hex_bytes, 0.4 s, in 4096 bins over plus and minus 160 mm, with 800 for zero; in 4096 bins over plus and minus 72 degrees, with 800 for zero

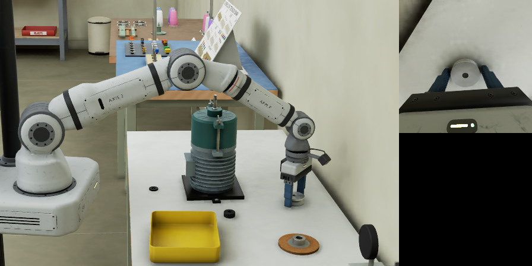R 300 798 1775, 1 100 0, -55 0 -83, 70. Base. Camera 1531, 1 32 95, 100 -3 0

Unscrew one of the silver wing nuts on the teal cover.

8047FC7B480080080057D800800800
